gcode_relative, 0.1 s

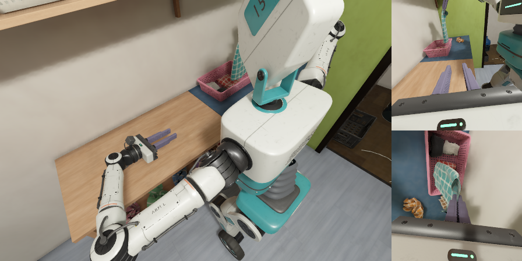R 506 -459 361, 52 -18 -84, 85 -2 53, 2. L 377 208 178, 7 -97 -24, -100 -7 0, 33. Base. Camera -118 419 773, 54 -38 -75, -66 -75 -9

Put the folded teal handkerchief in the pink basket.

T1 G91 G1 X4.4 Y-0.6 Z-6.9 A0.1 B0.8 C-0.1 S0.0
